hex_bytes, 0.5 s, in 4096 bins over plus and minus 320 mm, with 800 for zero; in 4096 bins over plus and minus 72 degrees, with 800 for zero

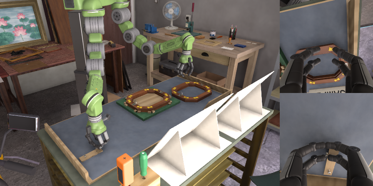R -213 730 861, 0 100 0, 78 0 -62, 0, tips 19 -8 131, 18 4 131, -18 10 131, -18 -9 131. L 315 648 1536, 0 100 0, 88 0 48, 32, tips 19 24 146, 18 -24 147, -18 -24 147, -18 24 147. Base. Camera 1633, -1 46 89, 100 2 0

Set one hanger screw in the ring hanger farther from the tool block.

9047F2651800800800FFF800800800800800800800800800800800800800800800800800800BE7800800800800800800800800800800800800800800800
